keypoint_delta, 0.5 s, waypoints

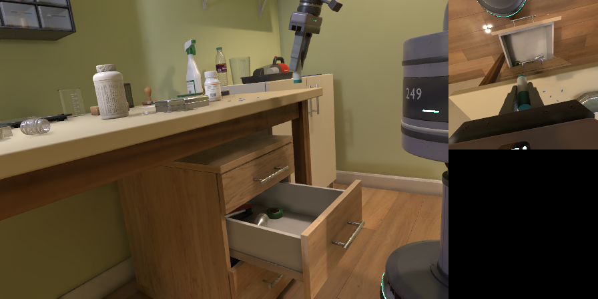R 219 -26 938, -25 95 20, -62 0 -79, 25. Camera 504, -2 21 98, 99 11 0

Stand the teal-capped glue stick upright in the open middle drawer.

R508682481495500493504500501
